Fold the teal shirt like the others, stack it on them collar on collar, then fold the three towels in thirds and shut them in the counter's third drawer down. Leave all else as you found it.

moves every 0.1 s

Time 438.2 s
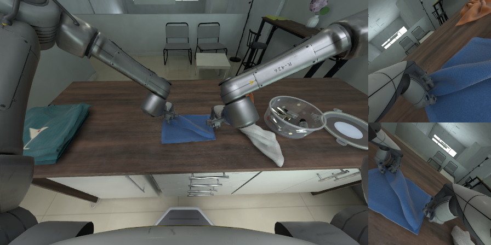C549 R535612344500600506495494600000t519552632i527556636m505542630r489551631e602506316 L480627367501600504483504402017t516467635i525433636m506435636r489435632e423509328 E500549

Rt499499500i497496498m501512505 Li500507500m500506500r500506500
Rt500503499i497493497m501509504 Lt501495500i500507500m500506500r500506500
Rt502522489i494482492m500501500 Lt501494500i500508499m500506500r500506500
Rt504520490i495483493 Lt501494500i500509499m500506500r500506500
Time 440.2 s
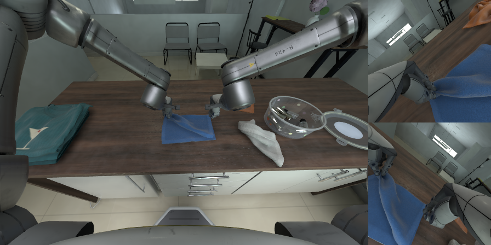C549 R534605357500600505493495600000t518545632i526556636m506553635r489555631e602501313 L480618370500600504491504401000t517460635i525446636m510443637r489449632e423503325 E500549

R498487525 L498484506500496500500t506455476
R498491526i499499499 L498488509500496500500t506455476
R498494527 L498490513501497500500t506455476
R498495527t500502500 L497490514501497500500t506455476
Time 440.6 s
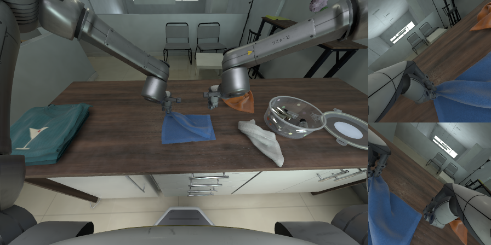C549 R534602368500600506493494600000t518544633i525554636m506553635r489555631e601501314 L479614374500600505495505400000t517460635i526446636m510443637r489449632e424500324 E500549

R498495526e491501506 L497490514501497500500t506455476
R498495526 L497490513501496500500t506455476
R498494526t500502499 L497491513501496499500t506455476e504499500
R498495526i501501500 L497491513501497499500t506455476
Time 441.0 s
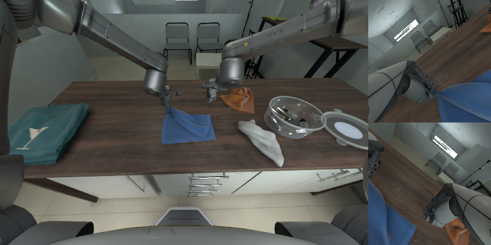C549 R533600380500600506493494600000t518544633i525554636m506553635r489555631e598501316 L478610381500600506501506400000t517460635i526446636m510443637r489449632e424498323 E500549

R498496520 L499492510501498500500t506455476
R499497510 L499495504t506455476
Lt506455476
Lt506455476
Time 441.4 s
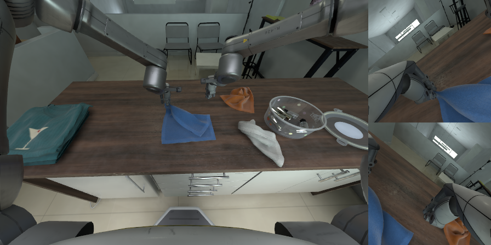C549 R533600384500600506493494600000t518544633i525554636m506553635r489555631e597502317 L477608383500600506502506400000t517460635i526446636m510443637r489449632e425498322 E500549

Lt506455476
Lt506455476
Lt506455476
R499500497t500501499i501505502m500501500 L500500501t506455476
R500503488t499495500i502510503m501507501r500506501 L499504508t506455476
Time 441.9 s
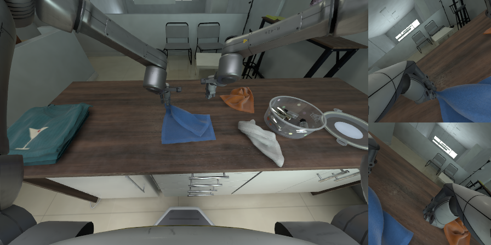C549 R533600384500600506493494600000t518544633i526555636m506553635r489555631e597502317 L478608383500600506502506400000t517460635i526446636m510443637r489449632e425498323 E500549

R501506479500499501500t497483501i501519502m501516501r500517501 L497509516t506455476
R501508474500498501500t496476501i500523501m500519500r500521501 L496511520501500500500t506455476
R501508474501498501500i500519500m500519500r500514499 L497511521t506455476
R501508473501498501500i499511498r500510499 L497510521t506455476
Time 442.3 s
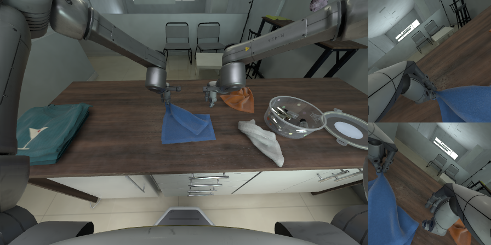C549 R533602376498600506491493599031t515526634i526575638m506570635r489573632e600503315 L477612390500600507502507400000t517460635i526446636m510443637r489449632e425504326 E500549

R502508473500498501500i499503498m500507500e505503498 L497511521501499500500t506455476
R501508474500498501500t500500501 L497511520t506455476
R501507476 L496510519502500499500t506455476
R501504484t500501500i500499500 L497506511t506455476
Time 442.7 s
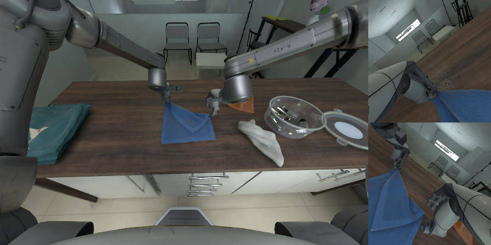C549 R534606365496600508489492599044t514520634i525581636m506580635r489580631e603504314 L476617399499600507503507400000t517460635i526446636m510443637r489449632e427510329 E500549

Rt500501500 L499501503501500500500t506455476
R499500498t500501500 L500499499t506455476
Lt506455476
Lt506455476
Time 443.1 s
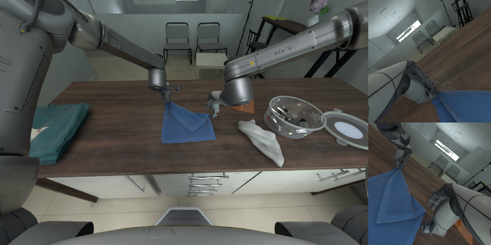C549 R534607363496600507488492599042t514521634i525580636m506580635r489580631e604504314 L475618401500600508503508400000t517460635i526446636m510443637r489449632e427511329 E500549

Lt506455476
Lt505460479i494521489m496514492r500497500
Lt501482491i498503497m497501496r500492500
Lt498509499i500483501m498484499r500476500
Lt497520500i500478501m497479499r500471501
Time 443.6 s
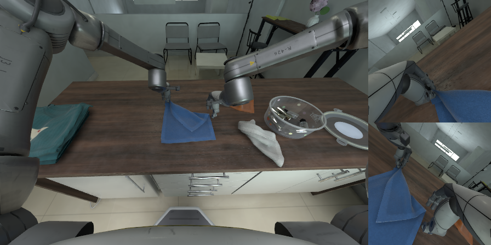C549 R534607363497600507488492599042t514522634i525580636m506580635r489580631e604504314 L475618401500600508503508400002t517458633i525441636m508438636r489439632e427511329 E500549

Lt496524500i499478499m498479499r500481500
Lt498514500m498490499r500493499
Lt499504500i500495499
Lt500499500i500499500m500501500
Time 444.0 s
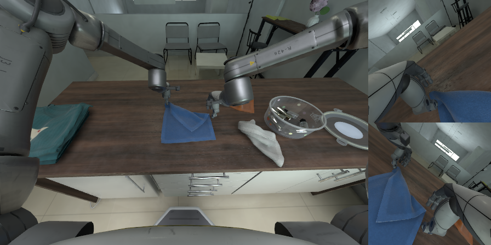C549 R534607363497600507488492599042t514522634i525580636m506580635r489580631e604504314 L475618401500600508503508400044t514479634i525419635m506419635r489420631e427511329 E500549

Li500501500
Li500501500
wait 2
R500503489 L500493498
R500507479 L500486497
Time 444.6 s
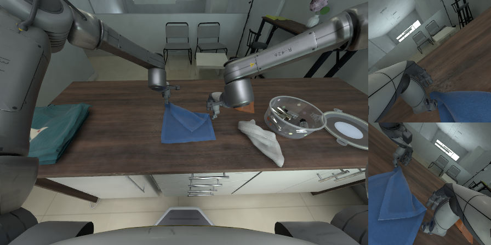C549 R534608360496600507488492599042t514522634i525580636m506580635r489580631e604504313 L475617401500600508503508400042t514478634i525420635m506420635r489420631e427511329 E500549

R500509475 L500482496
R501509475 L499482496
R501509475 L499484497
R500509477e499506504 L500485497e500493497
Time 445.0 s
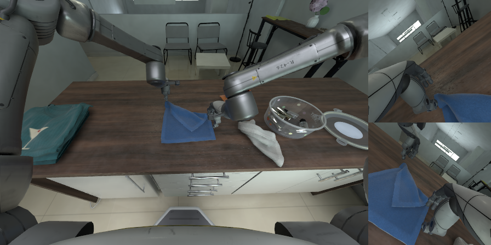C549 R534612350496600507489492599042t514522634i525580636m506580635r489580631e606507314 L475610400500600508503508400042t514478634i525420635m506420635r489420631e425506327 E500549

R500505486 L500490498e501496498
Le501500500
R499499498500500500500
R499499499
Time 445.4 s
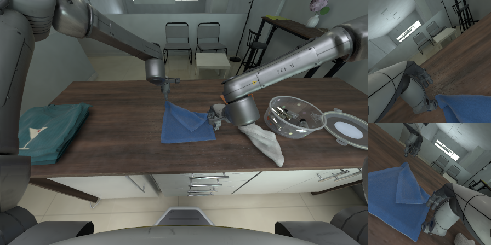C549 R534613348496600507488492599042t514522634i525580636m506580635r489580631e605508315 L475608400500600508503508400042t514478634i525420635m506420635r489420631e425504326 E500549

L500499496
R500501498 L500499481
R500502497 L500499465500500499500
R500502496 L501499457500499499500
